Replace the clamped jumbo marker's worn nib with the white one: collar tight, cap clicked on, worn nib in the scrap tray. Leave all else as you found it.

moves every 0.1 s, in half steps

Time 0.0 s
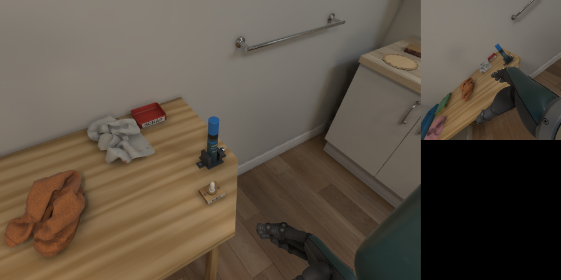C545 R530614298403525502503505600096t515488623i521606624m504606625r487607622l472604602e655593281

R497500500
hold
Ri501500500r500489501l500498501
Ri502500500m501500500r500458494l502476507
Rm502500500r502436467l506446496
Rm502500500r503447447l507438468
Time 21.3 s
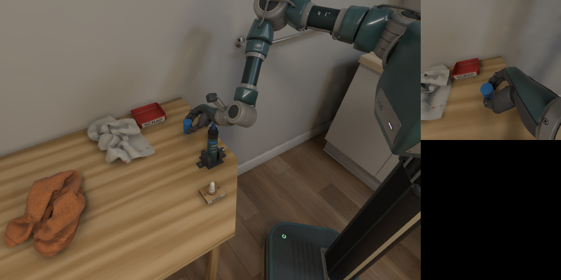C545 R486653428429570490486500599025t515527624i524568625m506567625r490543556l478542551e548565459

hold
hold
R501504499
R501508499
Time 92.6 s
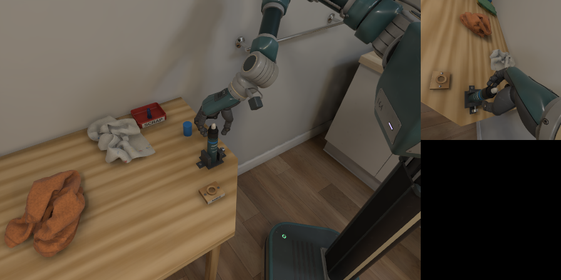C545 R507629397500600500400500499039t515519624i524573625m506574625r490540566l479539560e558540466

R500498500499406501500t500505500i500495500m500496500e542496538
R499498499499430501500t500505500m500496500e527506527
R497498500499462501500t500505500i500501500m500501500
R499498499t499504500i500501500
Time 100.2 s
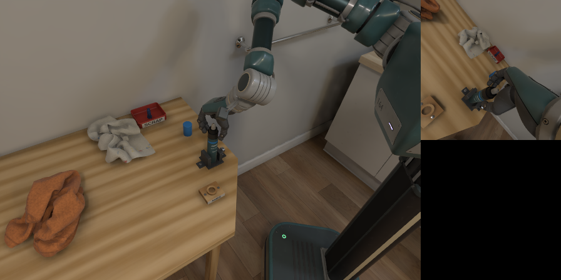C545 R506630397501600500417500555039t515520625i524574625m507574625r490540566l479539560e545540448

R503498500499388501500e560504592
R503500497499388501500e569528605
R500500500499386501500
R500498503499392501500
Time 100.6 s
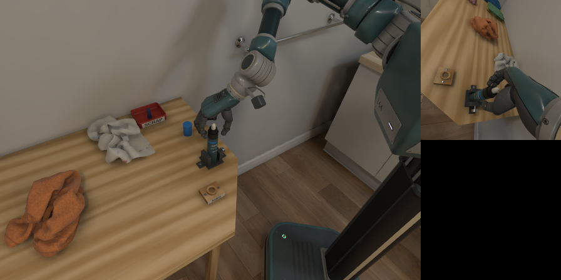C545 R507631397500600501403501477039t515520625i524574625m507574625r490540566l479539560e558541467

R499496501499408501500e542494538
R499498499499434501500e525506526
R499500499499464501500
hold
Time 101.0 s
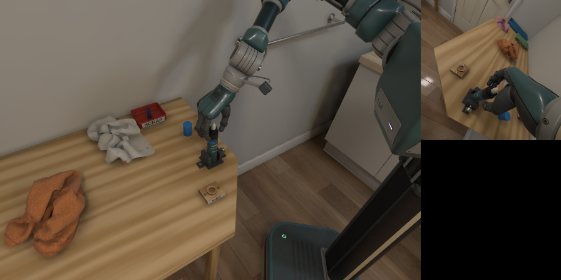C545 R507630397500600500420500440039t515520625i524574625m507574625r490540566l479539560e564540472

R499498499
Rt500505500i500497500m500496500
Rt500506500i500496500m500495500
R503500497i500496500m500495500
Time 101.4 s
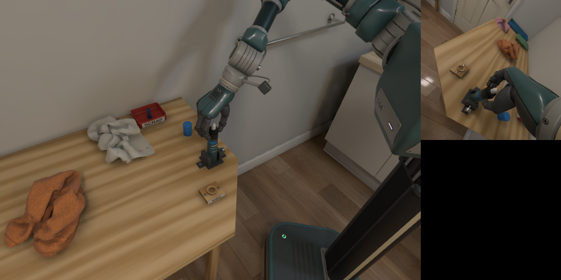C545 R506630397500600500420500441033t515523625i524572625m507571625r490540566l479539560e564540471

Rt500505500i500496500m500495500
Rt500505500i500496500m500495500
Rt500505500i500496500m499500500
Rt500503499i499500500m500498499
Rt501512497i499496499m500494498r500500498l500500498
Rt502521493i499491497m500489496r500500497
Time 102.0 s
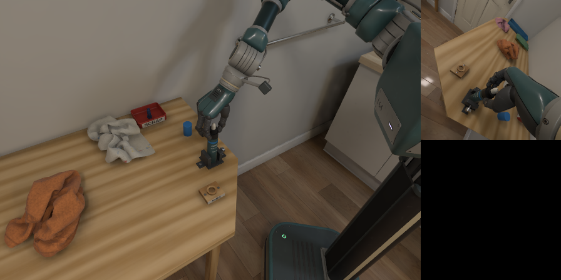C545 R506630397500600500419500441027t515527625i524569625m506569625r490540565l479540559e564540472

Rt502524492i499488497m499487495l501500497
Rr500500497
Rm499487495r500500497l501501498
Ri498489497l500500498
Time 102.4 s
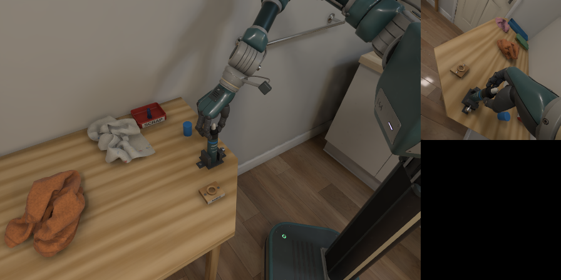C545 R506630397500600500419500441024t515529624i524567625m505567625r490540561l479540555e564540472

Rt503523492r500500497l500500498
hold
R503500497500508500500t503529489i498486496m500485495r500501497l500501498e504520510
R503500497500532500500t504532487i498484495m500484494l500501498e503548516
R503500497500560500500l500501498
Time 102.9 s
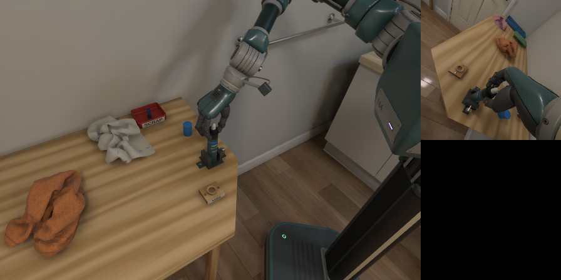C545 R507630397500600500414500448023t515529624i524567625m505567625r491541558l479541553e564545473

R502500496500586500500i497484495m500483493r499501498l500501498
R500500494501604499500
R499500496501612499500e436520439
R499500496501612501500
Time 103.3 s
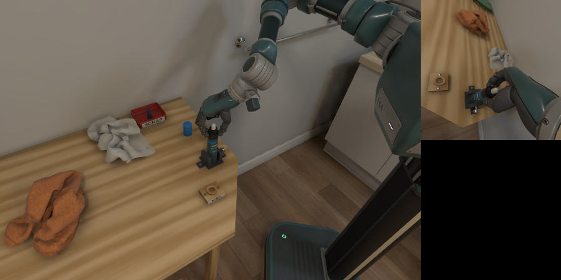C545 R507630397501600499401501515023t515529624i524567625m505567625r490542556l478542551e556552467

R500500497501612501500r500501499e433514415
R500500497501612499500e440510414
R500500497501612499500
R500500497501612499500e457490415
